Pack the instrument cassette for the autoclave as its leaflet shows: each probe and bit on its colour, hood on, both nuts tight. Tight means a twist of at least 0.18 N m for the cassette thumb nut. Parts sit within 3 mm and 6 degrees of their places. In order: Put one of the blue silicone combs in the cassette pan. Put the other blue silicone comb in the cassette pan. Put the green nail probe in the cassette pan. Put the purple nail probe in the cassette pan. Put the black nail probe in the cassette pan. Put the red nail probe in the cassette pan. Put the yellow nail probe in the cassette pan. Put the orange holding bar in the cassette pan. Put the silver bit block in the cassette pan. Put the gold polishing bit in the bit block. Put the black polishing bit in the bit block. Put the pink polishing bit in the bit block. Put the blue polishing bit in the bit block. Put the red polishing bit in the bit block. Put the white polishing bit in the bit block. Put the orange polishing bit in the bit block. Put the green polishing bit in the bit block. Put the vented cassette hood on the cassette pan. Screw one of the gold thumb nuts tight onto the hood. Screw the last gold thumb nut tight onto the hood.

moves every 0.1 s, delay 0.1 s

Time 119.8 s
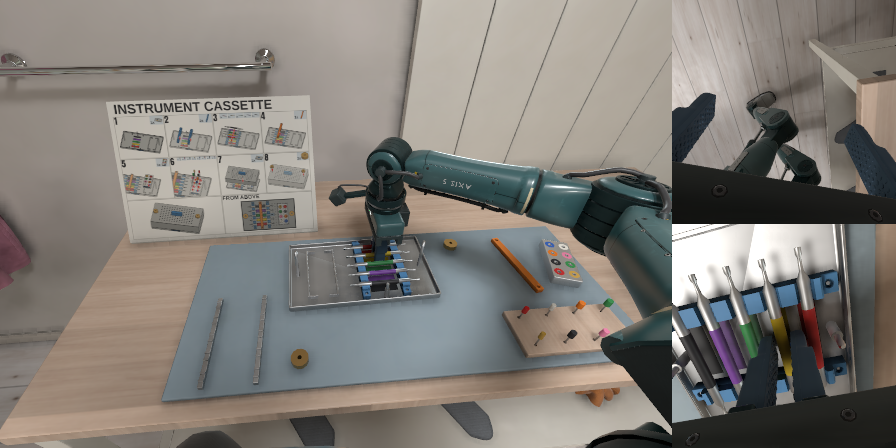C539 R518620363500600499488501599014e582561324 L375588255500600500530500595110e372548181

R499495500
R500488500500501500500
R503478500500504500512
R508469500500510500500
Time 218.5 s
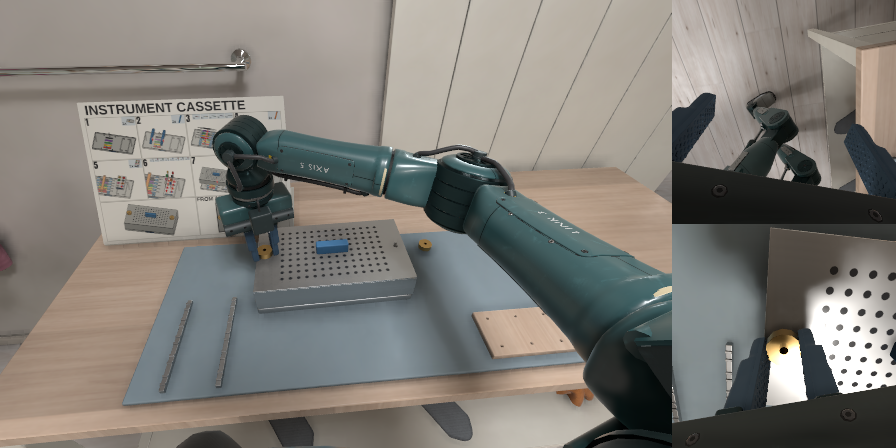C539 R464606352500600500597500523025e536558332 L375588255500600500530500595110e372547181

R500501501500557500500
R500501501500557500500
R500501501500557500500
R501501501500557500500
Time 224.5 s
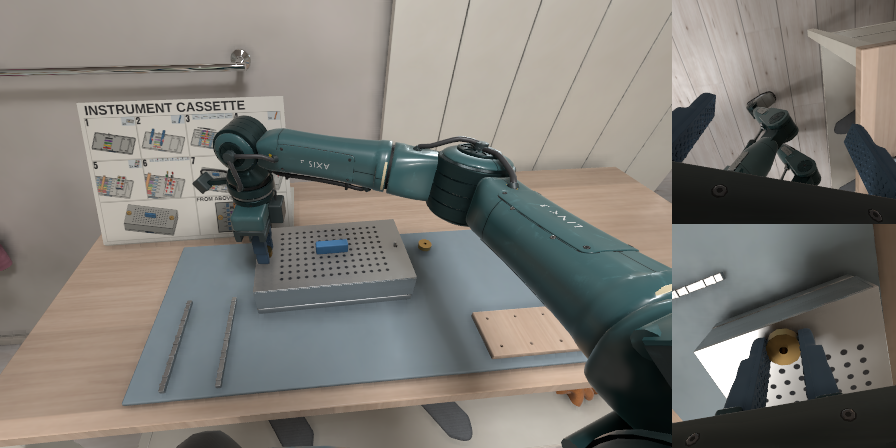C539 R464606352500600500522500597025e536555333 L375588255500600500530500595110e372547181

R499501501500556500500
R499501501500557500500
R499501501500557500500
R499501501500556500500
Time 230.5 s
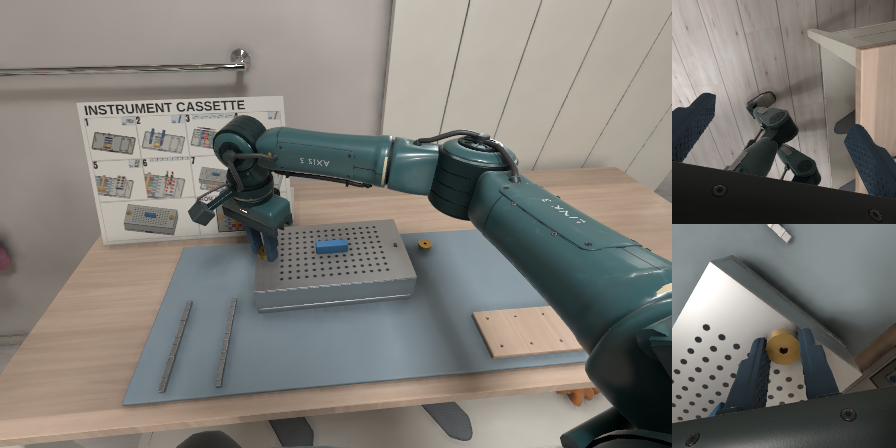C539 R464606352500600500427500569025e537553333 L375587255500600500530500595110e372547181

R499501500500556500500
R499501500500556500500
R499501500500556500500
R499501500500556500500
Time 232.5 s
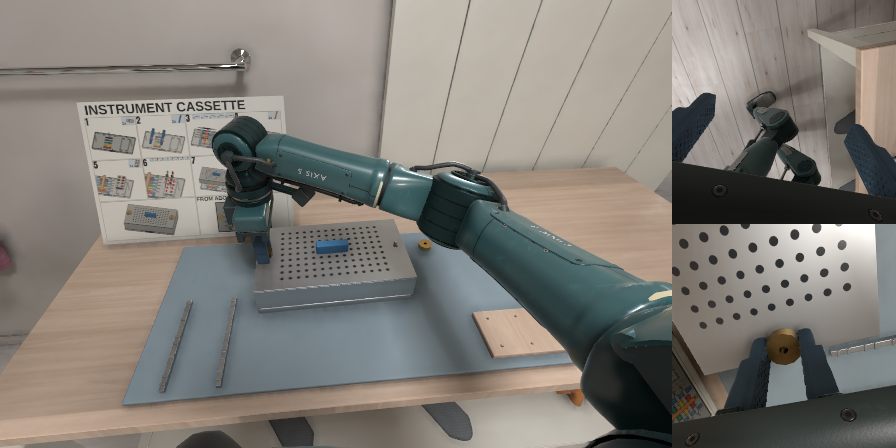C539 R464606352500600500506500400025e535563331 L375587255500600500530500595110e372547181

hold
R501501500500500500510
R501501500500500500508
R500501500500499500500
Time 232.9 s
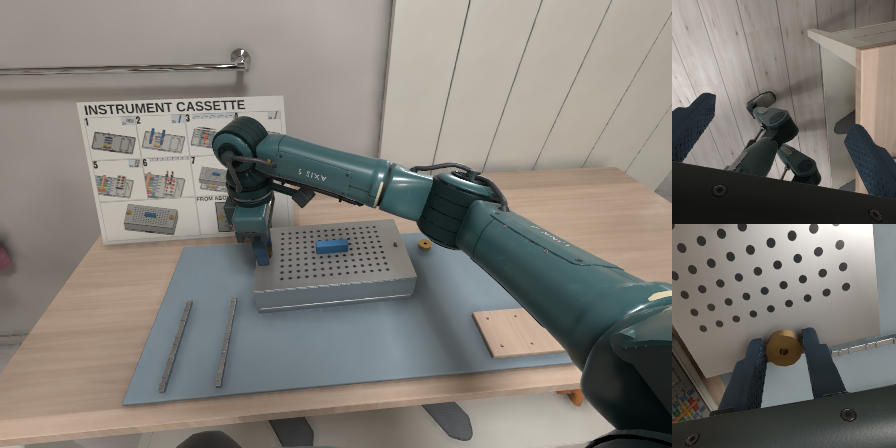C539 R464607352500600500506500400033e535563330 L375587255500600500530500595110e372547181

R500500500
R500500500500496500500
R500500501500477500500
R500500501500455500500
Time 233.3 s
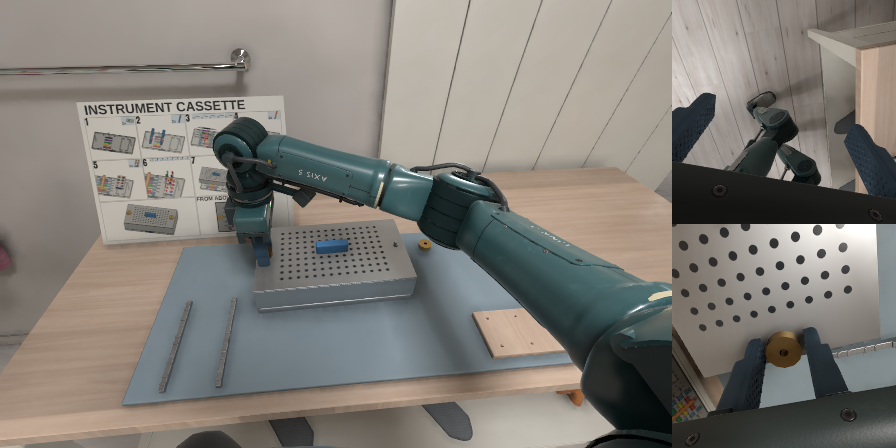C539 R464607352500600500521500402033e535562331 L375587255500600500530500595110e372547181

R500499500500446500500
R500499500500445500500
R500500500500444500500
R500500500500444500500
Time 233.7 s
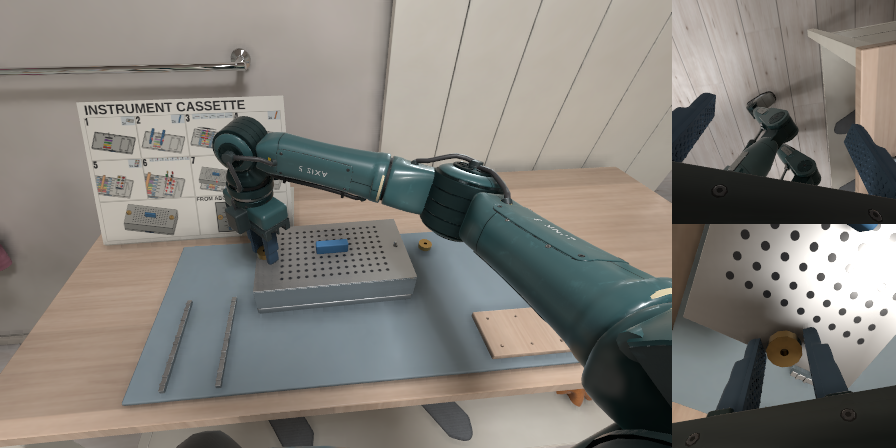C539 R464607352500600500586500449033e536559331 L375587255500600500530500595110e372547181

R500500500500444500500
R500500500500444500500
R500500500500444500500
R500499500500444500500
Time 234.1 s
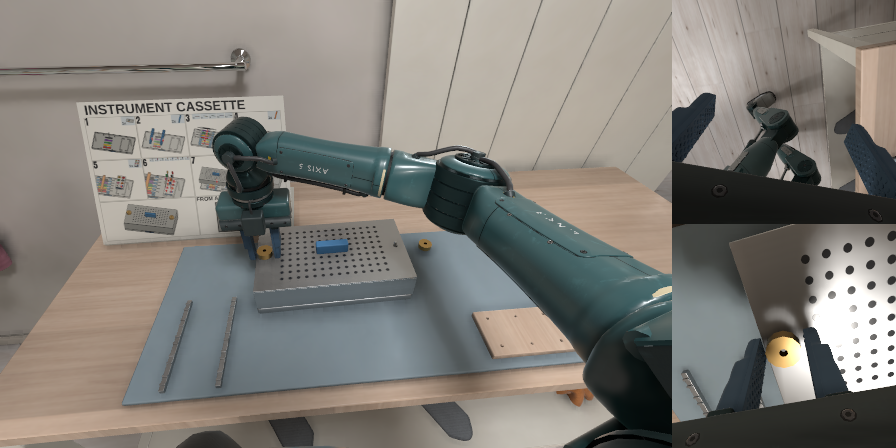C539 R464607352501600500595499531033e536557332 L375587255500600500530500595110e372547181

R500499500500444500500
R500500500499444500500
R500501500499444500500
R499500500500444501500
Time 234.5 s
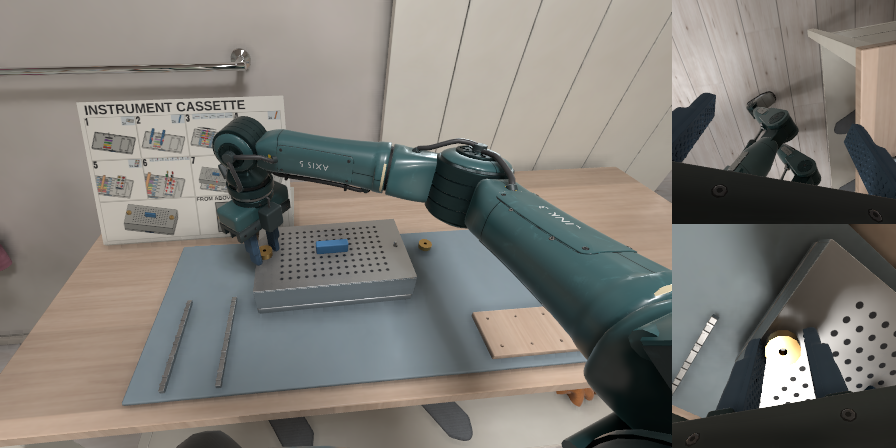C539 R464607352501600500539500592033e536555332 L375587255500600500530500595110e372547181

R500499500500444500500
R500500500500444500500
R500500500500444500500
R500500500500445500500
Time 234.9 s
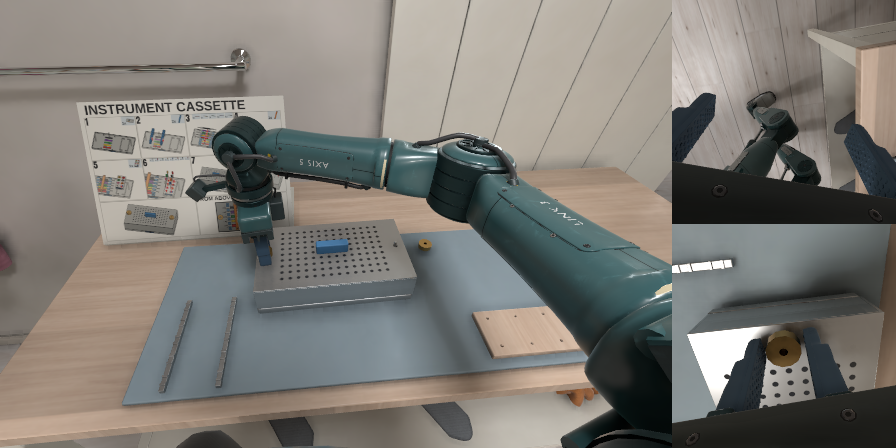C539 R464607352500600500457500590033e536553333 L375587255500600500530500595110e372547181

R500500500500444500500
R500500500500444500500
R500500500500445500500
R500500500499444500500
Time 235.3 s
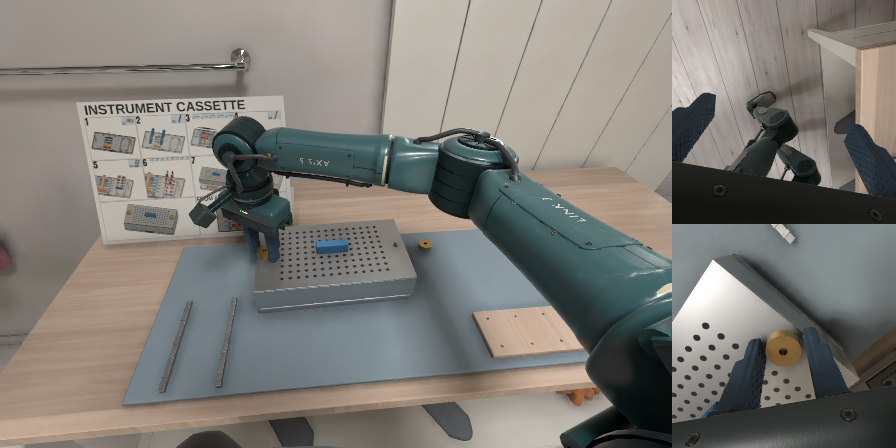C539 R464607352500600500404500529033e537552333 L375587255500600500530500595110e372547181

R500500500499443500500
R500500500500444500500
R500500500500444500500
R500499501500447500467
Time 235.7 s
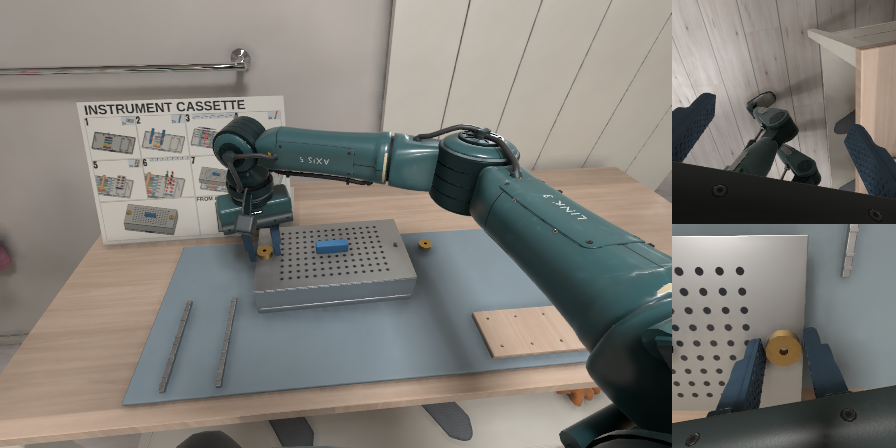C539 R464607352500600500415500447033e536551333 L375587255500600500530500595110e372547181

R500500500500468500500
R500500500500489500500
hold
R501500500500504500500
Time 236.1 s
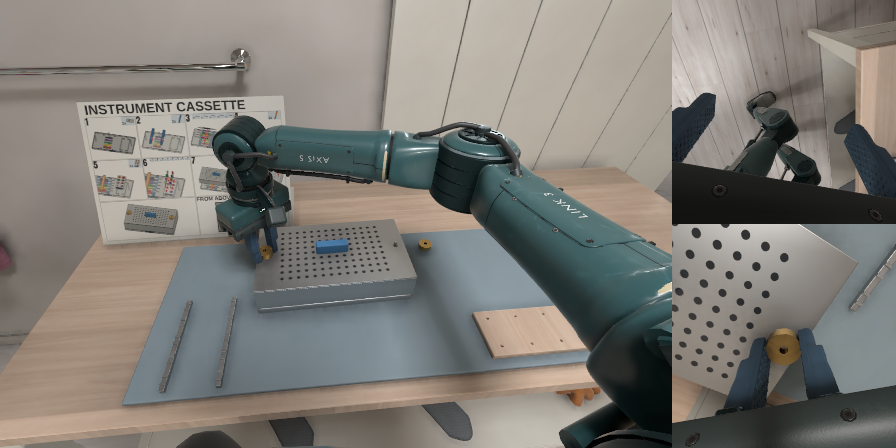C539 R464606352500600500434500425025e536550333 L375587255500600500530500595110e372547181

R501501500500524500500
R500501500500545500500
R500501500500554500500
R500501500500555500500
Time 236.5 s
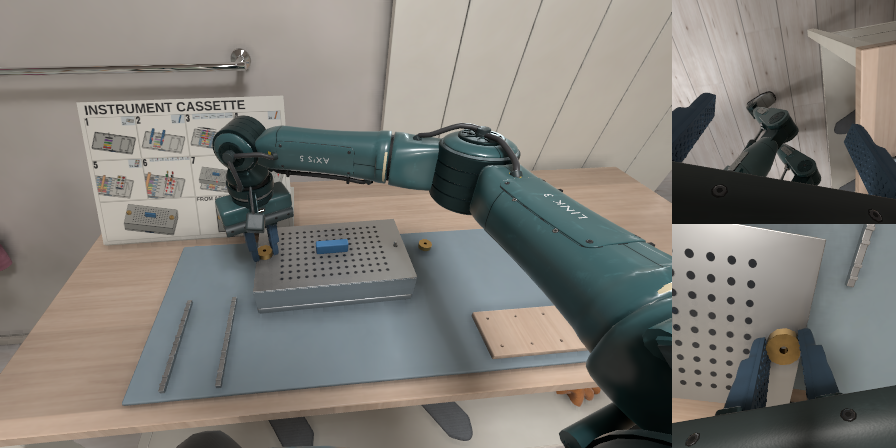C539 R464606352500600500404500471025e536551333 L375587255500600500530500595110e372547181

R500501500500556500500
R500501500500556500500e501507499
R500501500500556500500
R500501500500556500500
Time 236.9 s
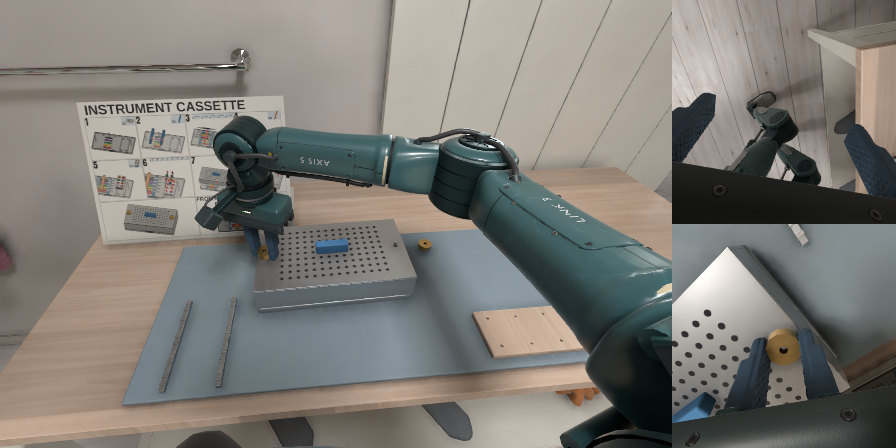C539 R464606352500600500414500552025e537553333 L375587255500600500530500595110e372547181

R499501500500556500500
R499501500500556500500
R499501500500556500500
R499501500500556500500
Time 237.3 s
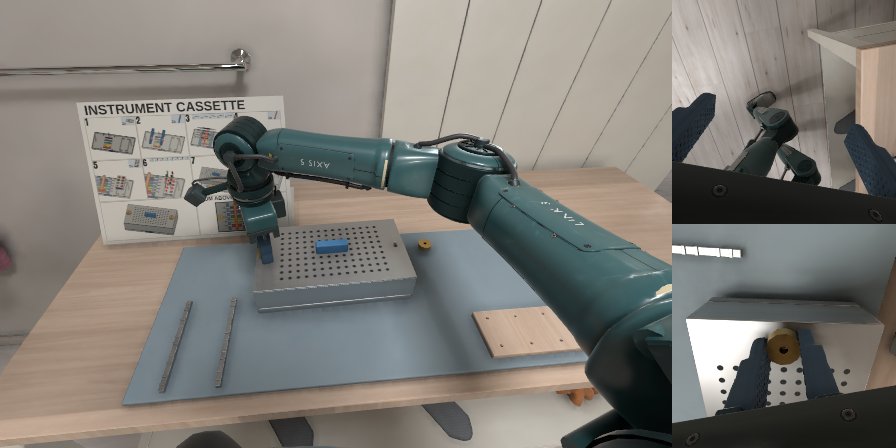C539 R464606352500600500482500598025e537554333 L375587255500600500530500595110e372547181

R499501500500556500500
R499501501500556500500
R499501501500556500500
R499501501500557500500
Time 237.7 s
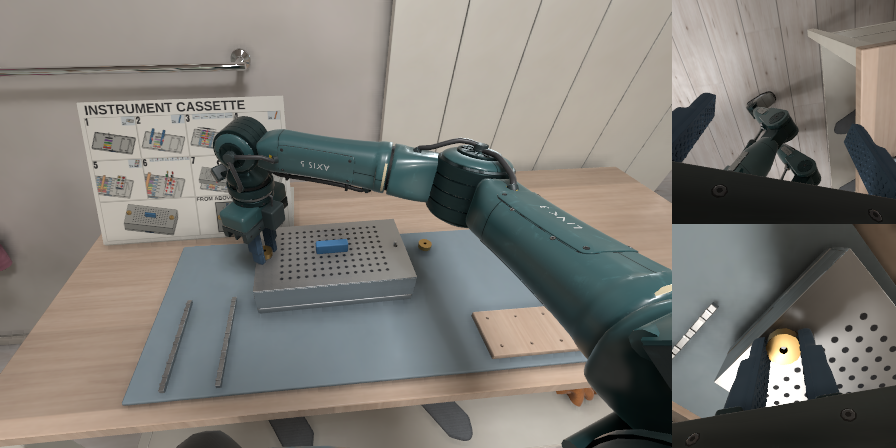C539 R464606352500600500562500579025e536556332 L375587255500600500530500595110e372547181

R499501501500556500500
R499501501500556500500
R499501501500556500500
R500501502500556500500
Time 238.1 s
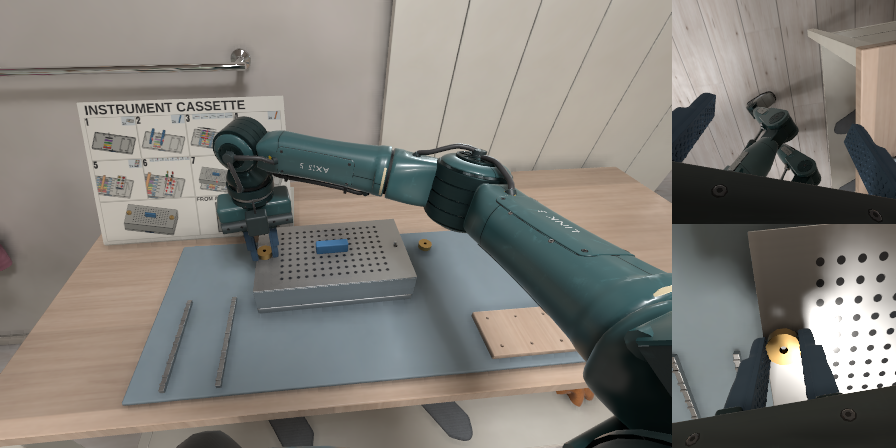C539 R464606352500600500600500506025e536557332 L375587255500600500530500595110e372547181

R500501502500556500500e498509498
R500501502500557500500
R500501501500557500500
R501501501500556500500
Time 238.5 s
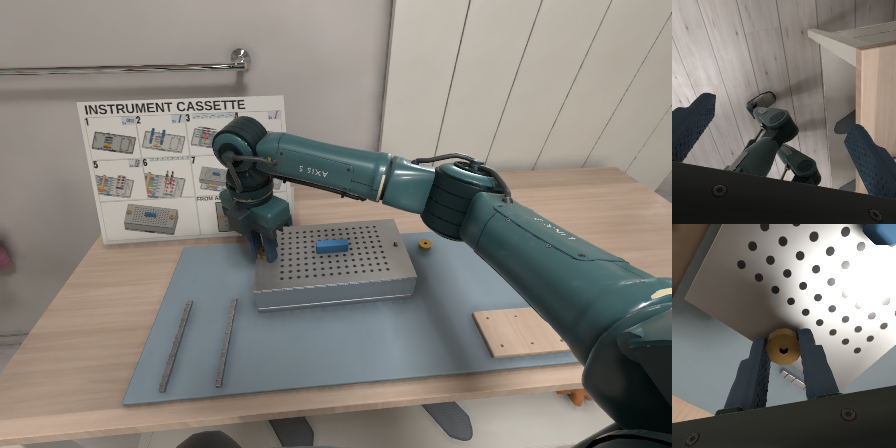C539 R464606352500600500570500429025e536561331 L375587255500600500530500595110e372547181

R501501501500556500500
R501502501500552499500
R501501501500533500500
R501501501500512500500
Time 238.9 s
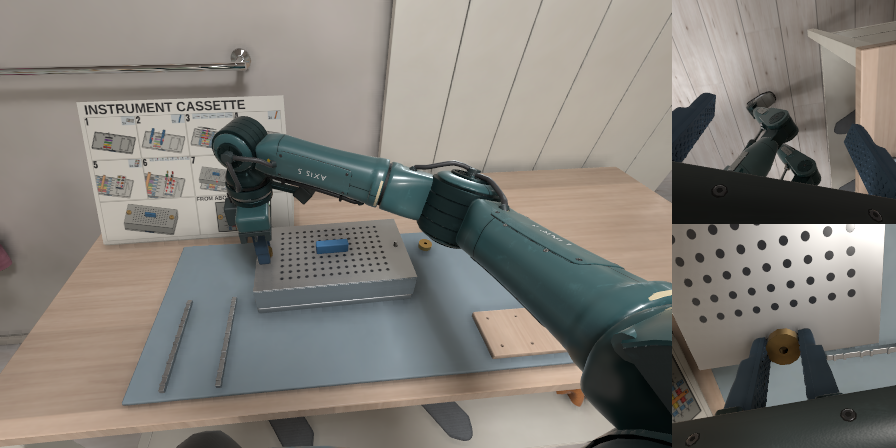C539 R463606352500600500508500400025e535563331 L375587255500600500530500595110e372547181

hold
hold
R501501500500500500510
R501501500500500500508
hold
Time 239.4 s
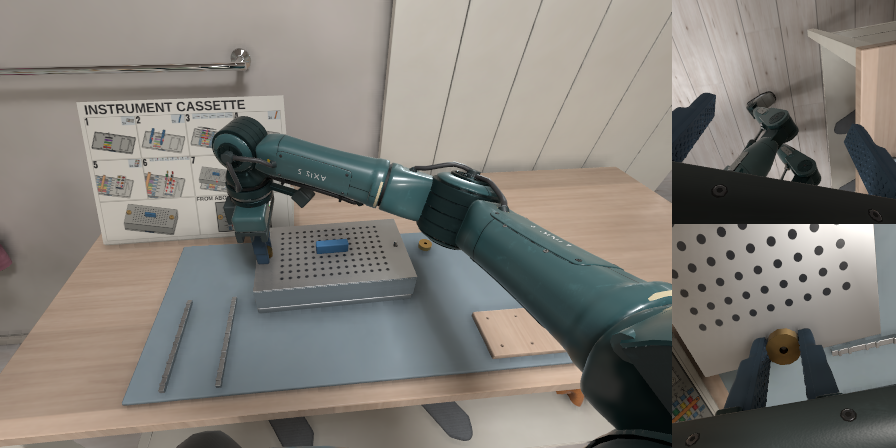C539 R464607352500600500506500400033e535563330 L375587255500600500530500595110e372547181

R500500500
R500500500500487500500
R500500500500464500500
R500500500500449500500
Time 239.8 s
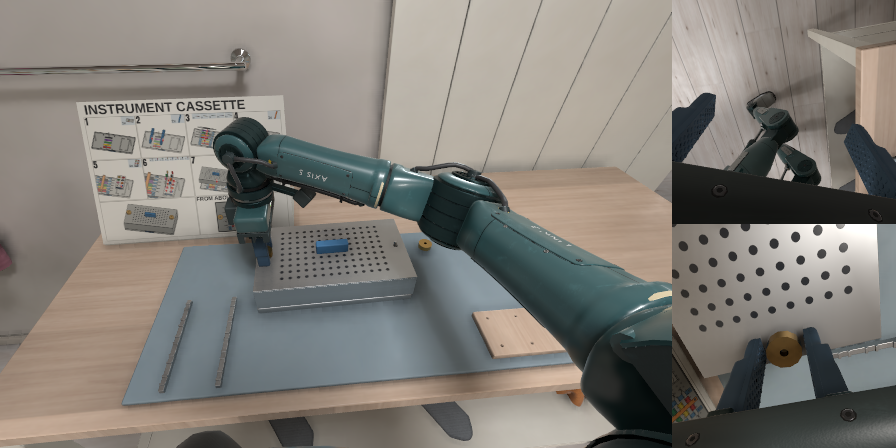C539 R464607352500600500521500402033e535562331 L375587255500600500530500595110e372547181

R500500500500445500500
R500499500500444500500
R499499501500444500500
R499500500500444500500
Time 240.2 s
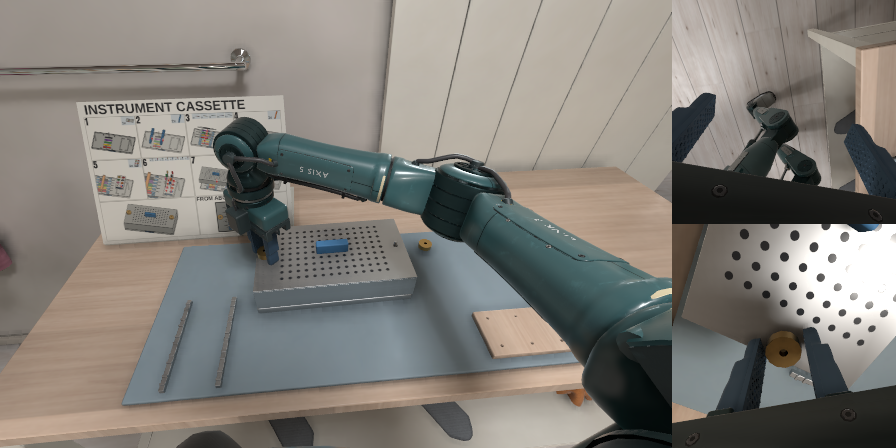C539 R464607352500600500587500450033e536559331 L375587255500600500530500595110e372547181

R500500500500444500500
R500500500500445500500
R500500500500444500500
R500500500500444500500
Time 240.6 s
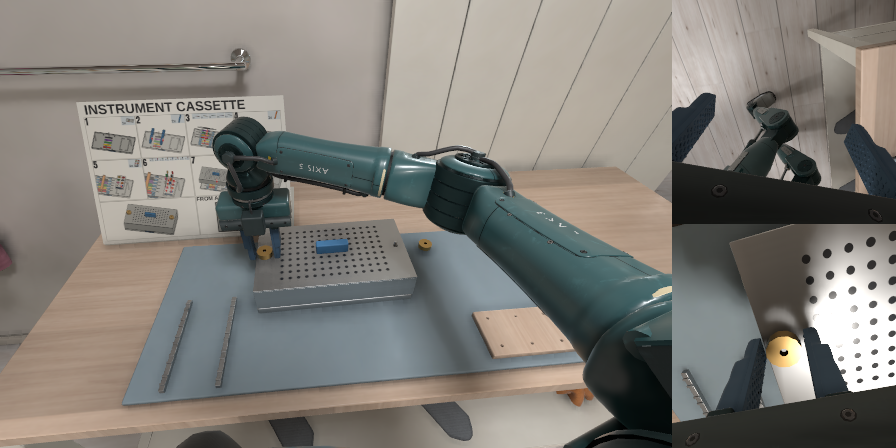C539 R464607352500600500595500531033e536557332 L375587255500600500530500595110e372547181

R500500500500444500500
R500500500500444500500
R500500500500445500500
R500499500500444500500
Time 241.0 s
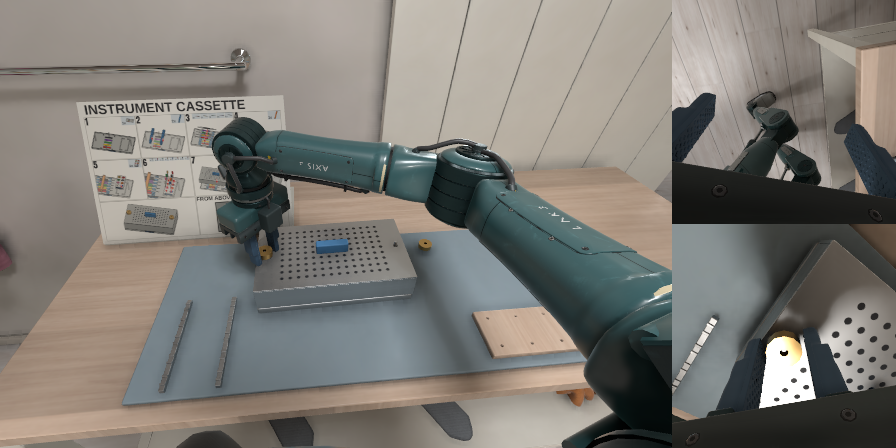C539 R464607352500600500539499592033e536555332 L375587255500600500530500595110e372547181

R500500500499444500500
R500500500499444500500
R500500500500445500500
R500500500500444500500
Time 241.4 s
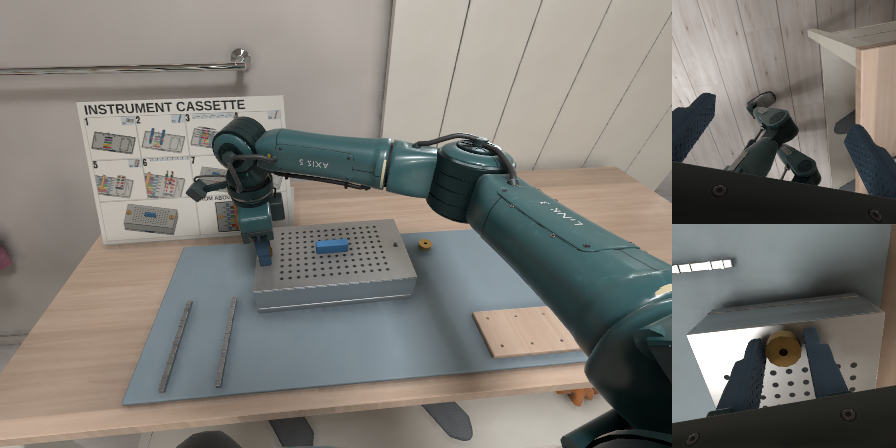C539 R464607352501600500457500590033e536553333 L375587255500600500530500595110e372547181

R500500501500444500500
R500500501500444500500
R500500500500445500500
R500500500500444500500
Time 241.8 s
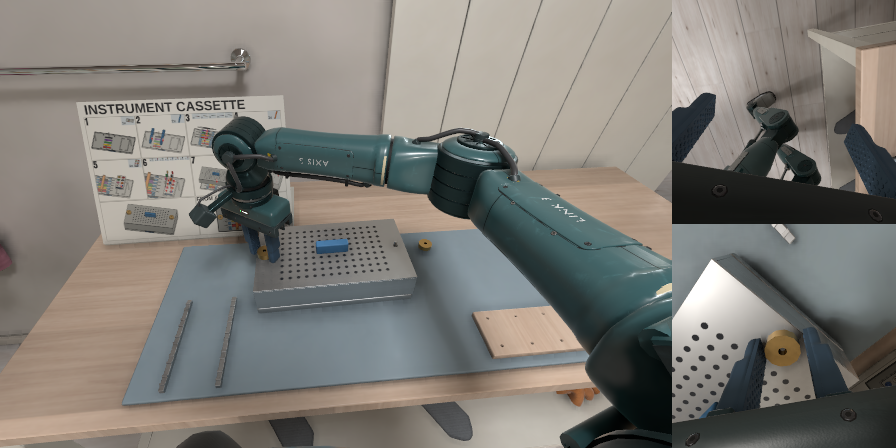C539 R464607352501600500404500528033e536552333 L375587255500600500530500595110e372547181

R500499500499444500500
R500499500499444500500
R500500500500444500500
R500500500500457500467
